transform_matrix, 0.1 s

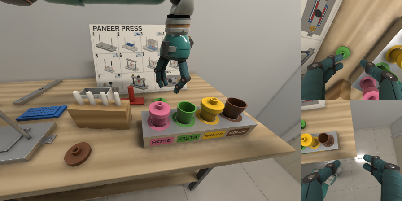R 431 -251 175, 31 14 -94, 41 -91 0, 56, tips 0 -37 145, 12 36 147, -12 36 146. L 498 79 96, 1 1 -100, -51 -86 -1, 41, tips 0 29 145, 12 -28 146, -12 -28 147. Base. Head 21 36. Camera 190 31 255, 76 29 -59, 35 -94 0
right matrix: 0.858 0.406 0.314 0.431 0.381 -0.914 0.140 -0.251 0.344 0.000 -0.939 0.175; gripper: 0.056; thumb: 0.000 -0.037 0.145; index: 0.012 0.036 0.147; middle: -0.012 0.036 0.146
left matrix: 0.860 -0.509 0.008 0.498 -0.509 -0.860 0.005 0.079 0.004 -0.008 -1.000 0.096; gripper: 0.041; thumb: 0.000 0.029 0.145; index: 0.012 -0.028 0.146; middle: -0.012 -0.028 0.147
base: 0.000 0.000 0.000
head: 0.362 0.629

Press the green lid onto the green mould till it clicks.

right index: 0.012 0.037 0.147; middle: -0.012 0.035 0.146
left matrix: 0.866 -0.500 0.012 0.511 -0.500 -0.866 -0.002 0.103 0.012 -0.004 -1.000 0.069; gripper: 0.040; thumb: 0.000 0.030 0.145; index: 0.012 -0.028 0.147
head: 0.361 0.628
